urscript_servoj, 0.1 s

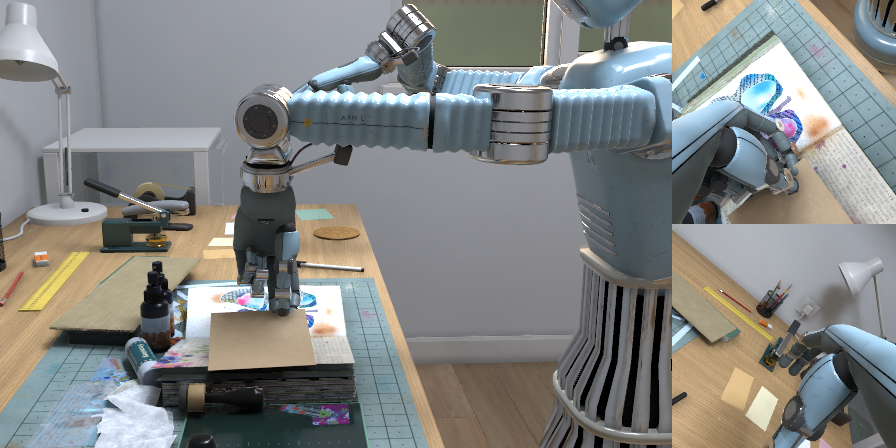R joints 79 66 -33 125 57 -97 64, 581 -142 220, 0 0 -100, 100 0 0, 108, tips 16 23 126, 25 155 127, 7 155 127, -11 156 122, -28 156 103. L joints 91 59 -68 50 97 -90 -76, 650 340 62, -4 66 -75, -5 75 66, 0, tips 16 -80 126, 26 -94 128, 7 -94 128, -9 -64 58, -22 -62 51. Torso joints 227. Camera 634 1281 406, -5 -97 -24, -100 5 0
servoj([1.3812, 1.1550, -0.5716, 2.1859, 0.9881, -1.7001, 1.1253]) # right
rq_move(0) # right
set_thumb([0.016, 0.023, 0.126]) # right
set_index([0.025, 0.155, 0.127]) # right
set_middle([0.007, 0.155, 0.127]) # right
set_ring([-0.011, 0.156, 0.122]) # right
set_little([-0.028, 0.156, 0.103]) # right
servoj([1.5944, 1.0335, -1.1881, 0.8646, 1.6943, -1.5660, -1.3315]) # left
rq_move(255) # left
set_thumb([0.016, -0.080, 0.126]) # left
set_index([0.026, -0.094, 0.128]) # left
set_middle([0.007, -0.094, 0.128]) # left
set_ring([-0.009, -0.064, 0.058]) # left
set_little([-0.022, -0.062, 0.051]) # left
set_torso([0.227])

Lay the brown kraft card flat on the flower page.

servoj([1.5673, 1.0377, -1.1486, 0.8176, 1.7469, -1.5601, -1.3888]) # left
set_thumb([0.017, -0.086, 0.123]) # left
set_index([0.024, -0.088, 0.125]) # left
set_middle([0.007, -0.089, 0.125]) # left
set_ring([-0.010, -0.064, 0.058]) # left
set_little([-0.021, -0.062, 0.051]) # left
